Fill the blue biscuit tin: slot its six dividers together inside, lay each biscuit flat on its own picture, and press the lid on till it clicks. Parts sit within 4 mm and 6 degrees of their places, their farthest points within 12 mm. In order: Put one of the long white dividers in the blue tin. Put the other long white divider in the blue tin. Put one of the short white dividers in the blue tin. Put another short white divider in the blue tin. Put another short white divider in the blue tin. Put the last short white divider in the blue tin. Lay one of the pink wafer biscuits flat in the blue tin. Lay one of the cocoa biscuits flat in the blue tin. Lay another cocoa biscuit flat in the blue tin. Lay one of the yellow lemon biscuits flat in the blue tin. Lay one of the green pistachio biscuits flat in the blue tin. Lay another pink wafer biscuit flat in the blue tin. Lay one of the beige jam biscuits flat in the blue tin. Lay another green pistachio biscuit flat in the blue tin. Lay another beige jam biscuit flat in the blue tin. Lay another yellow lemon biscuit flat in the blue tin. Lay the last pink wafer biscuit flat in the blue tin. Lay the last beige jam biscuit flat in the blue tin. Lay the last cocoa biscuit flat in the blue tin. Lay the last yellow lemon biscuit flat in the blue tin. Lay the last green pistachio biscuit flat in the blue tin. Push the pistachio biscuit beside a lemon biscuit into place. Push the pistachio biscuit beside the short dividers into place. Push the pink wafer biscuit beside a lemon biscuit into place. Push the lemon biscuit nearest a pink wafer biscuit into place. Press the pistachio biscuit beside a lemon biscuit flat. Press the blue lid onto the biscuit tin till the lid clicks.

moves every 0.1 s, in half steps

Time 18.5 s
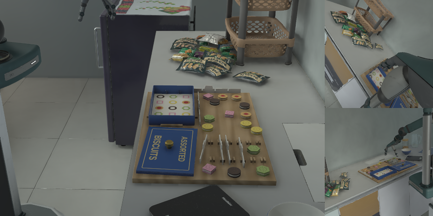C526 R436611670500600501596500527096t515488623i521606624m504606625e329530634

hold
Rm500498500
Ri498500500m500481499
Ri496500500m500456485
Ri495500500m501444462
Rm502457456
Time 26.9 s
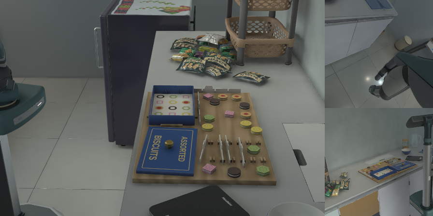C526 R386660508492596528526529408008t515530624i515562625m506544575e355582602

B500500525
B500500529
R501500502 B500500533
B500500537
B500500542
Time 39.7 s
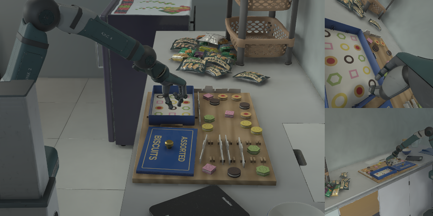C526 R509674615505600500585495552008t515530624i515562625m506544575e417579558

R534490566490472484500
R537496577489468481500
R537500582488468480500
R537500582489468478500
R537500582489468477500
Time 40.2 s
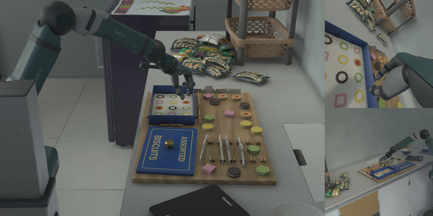C526 R519673633522597494566490574008t515530624i515562625m506544575e425585567

R539502583489470477500
R541502583489470477500
R541502583488470476500
R538502584489470474500
R540502585489472474500
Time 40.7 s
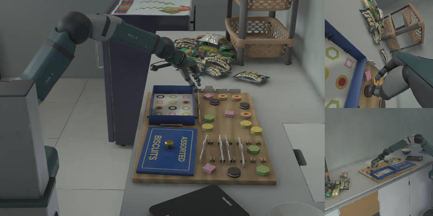C526 R530673654544590492541488590008t515530624i515562625m506544575e434596579

R540502585489472474500
R541504583489474474500
R537508577490476475500
R528518559492482480500
R517524538496488487500
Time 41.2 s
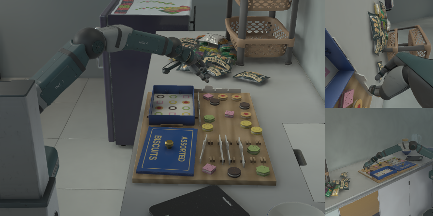C526 R541675674562578495519491598008t515530624i515562625m506544575e442612590

R507516517
hold
hold
hold
R500518500
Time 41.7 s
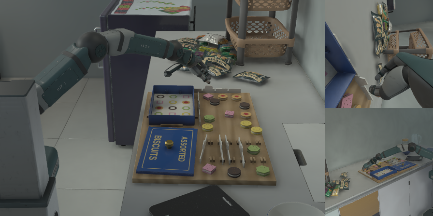C526 R542677676565576496516491598008t515530624i515562625m506544575e443614592

R502534501501502503500
R502540501
R500530500
R498516499
hold
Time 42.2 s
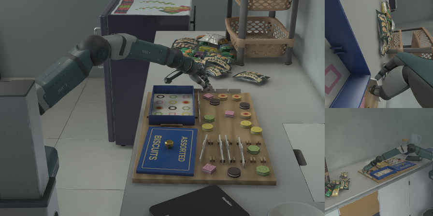C526 R542684676564577496517491598008t515530624i515562625m506544575e444617593

R500500500
Rt500504500i501496500
hold
Ri500496500
Rt500503500i500496500
Rt500503500i500496500
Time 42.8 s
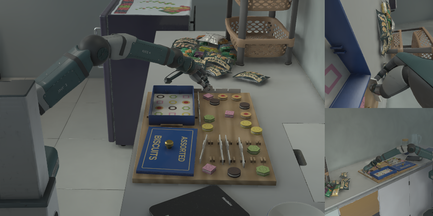C526 R542684676564577496517491598002t516534624i516558625m506544575e444617593

Ri501496500
Rt500503500i501496500
Rt499503500i500496500
Rt499503500i500496500
Rt499500500i500499500
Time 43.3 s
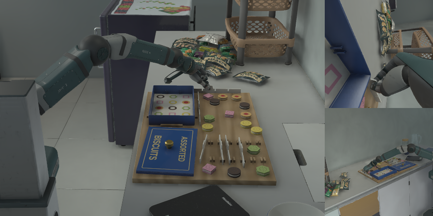C526 R542684676564577496517491598000t515537624i516553626m506544574e444617593

Rt501503499i501496498m500500499
Rt501506498i501493497m500500497
Ri501497498
Rt501511497i501495498m500500497
R500496500m500500497
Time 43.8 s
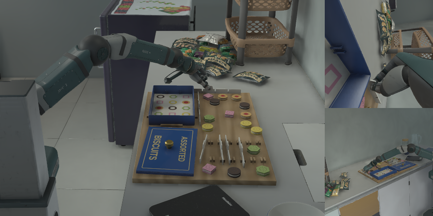C526 R542684676564577496517491598000t515536624i517549625m506544572e444617593

R500480500t501511498m500500497
R500458500m500500497
R500432500
R499412497499502502500t502510497m500500497
R490406484504506506500
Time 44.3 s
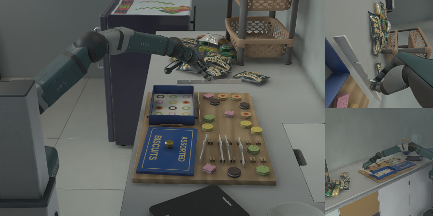C526 R542672676563577496517491598000t515537625i517549625m506544567e442613591

R479412467505510512500
R466438447508516520500m500501498
R459464434510522525500
R457480426511526526500
R458484425511526526500
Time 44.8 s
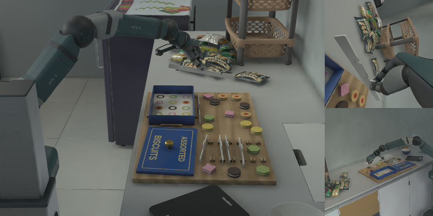C526 R533658663549587493534488593000t515537625i517549625m506545564e434598581

R457484426511526526500
R457484426511528526500
R458484427510528525500
R458486427510528525500
R458486427511528523500t502511497i500496499
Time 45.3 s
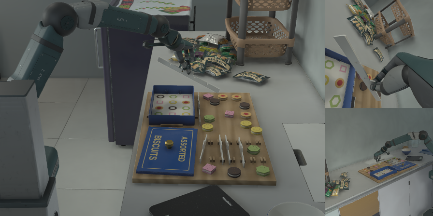C526 R521654644527596494558489581000t515537625i517549625m506545564e424585569

R458486427509530522500
R460484428509530522500
R461486431510530521500
R462486434508528520500
R465488437507528517500
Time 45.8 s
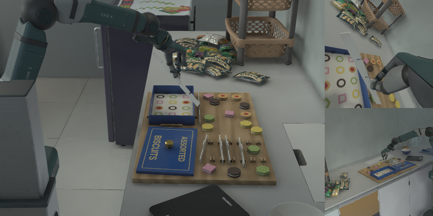C526 R509651626508600498579495562000t515538625i517552626m506545564e413578559

R473490451506522514500
R481494466504516511500
R491496482
hold
hold
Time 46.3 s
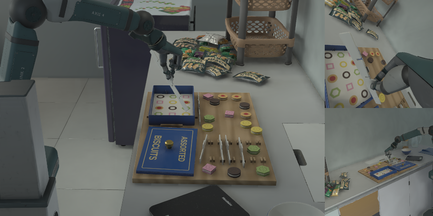C526 R504649619500600501586499552000t515538625i517552626m506545564e408576554

hold
R505506498504508502500
R513510497508514506500
R518516496512522508500
R521518495513524509500
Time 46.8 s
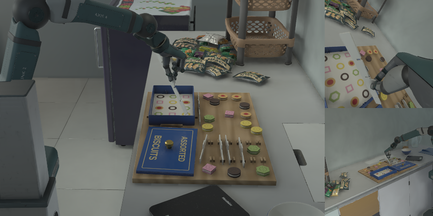C526 R507652618496600507591500541000t515538625i517552626m506545564e410577555

R520518492513526509500
R518518496514524507500
R507524513514520507500
R494530533512514506500
R490536542513510505500
